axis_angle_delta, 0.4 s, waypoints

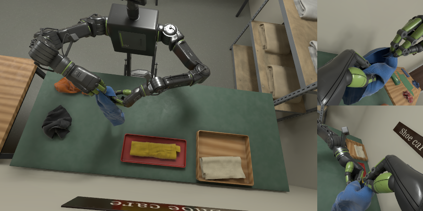R 522 -47 415, 1 30 -95, 42 86 27, 0, tips 15 42 125, 23 47 125, 6 50 127, -10 43 56, -22 42 51. L 509 -29 326, -16 -97 -19, -99 16 0, 0, tips 15 -40 125, 23 -52 126, 6 -51 127, -10 -43 56, -22 -42 51. Base. Camera 780 164 1005, -34 4 -94, -9 99 8

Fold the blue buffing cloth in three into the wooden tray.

right position: -0.5 -1.0 -1.4; rotation: 0.16 0.33 -0.93 14.7; thumb: 0.6 4.0 -2.4; index: -0.6 -1.7 -0.9; middle: -0.3 -2.1 -1.5; ring: 0.0 0.0 0.0; little: 0.1 -0.1 0.1
left position: -1.0 2.4 1.1; rotation: 0.87 -0.30 0.39 9.8; thumb: 0.6 -4.4 -2.4; index: -0.5 2.1 -1.0; middle: -0.3 2.3 -1.5; ring: 0.0 0.0 0.0; little: 0.1 0.1 0.1
base: 0.0 0.0 0.0
